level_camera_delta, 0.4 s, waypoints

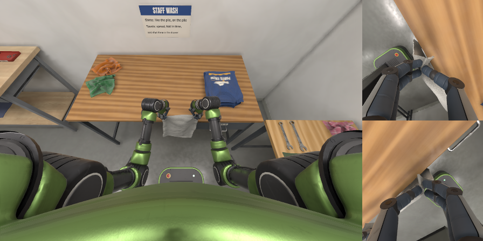R 98 740 416, 0 100 3, 78 2 -63, 1, tips 0 -9 143, 12 7 144, -12 10 145. L -113 740 416, 0 100 3, 59 -3 81, 0, tips 0 6 141, 12 -8 145, -12 -8 145. Base. Head 0 63. Camera 1663, 0 89 45, 100 0 0

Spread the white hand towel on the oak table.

R500533574496493500499t500518491i500486493m500484493 L500533573496496500500t500484492i500514493m500514493 B500500500
